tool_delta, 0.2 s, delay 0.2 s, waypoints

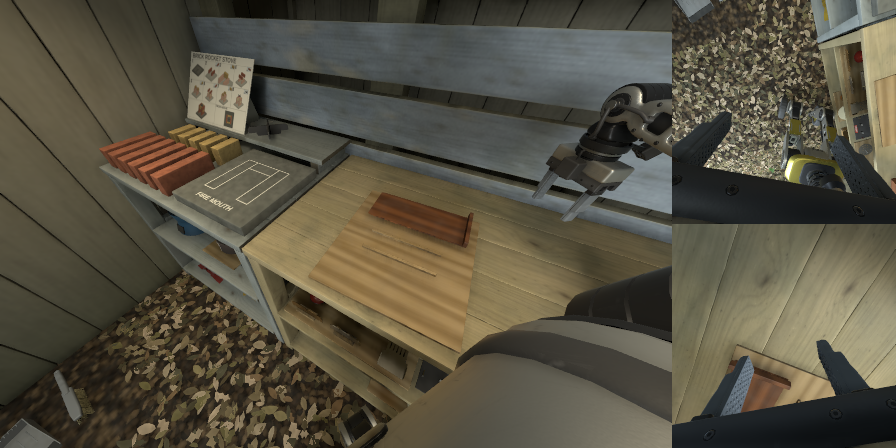R 496 327 403, 0 100 -1, 15 -1 -99, 70. L -380 -8 77, 0 100 0, 88 0 47, 110. Base. Head -28 44. Camera 498, 0 70 72, 100 0 0

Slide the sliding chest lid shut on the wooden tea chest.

R501501500501500500500 L501501500500500500500 B500500590
